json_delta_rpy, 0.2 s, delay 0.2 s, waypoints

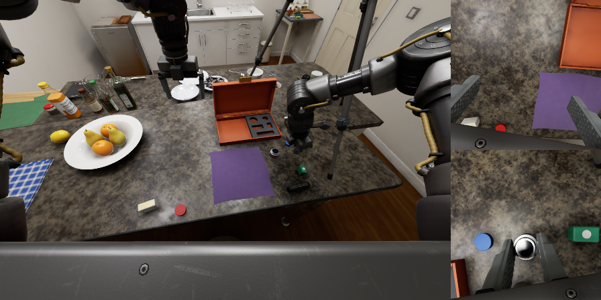R 517 -323 72, 8 -37 -93, -98 -22 0, 28. L 600 140 282, 0 0 -100, 0 -100 0, 110. Base. Head 0 54. Camera 123 -1 602, 59 0 -81, 0 -100 0

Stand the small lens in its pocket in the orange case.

{"right": {"position": {"x": 70.0, "y": 29.9, "z": 10.0}, "rotation": {"roll": 0.0, "pitch": 0.2, "yaw": 16.2}, "grip": 0.00}, "left": {"position": {"x": -0.4, "y": -0.3, "z": -0.5}}}
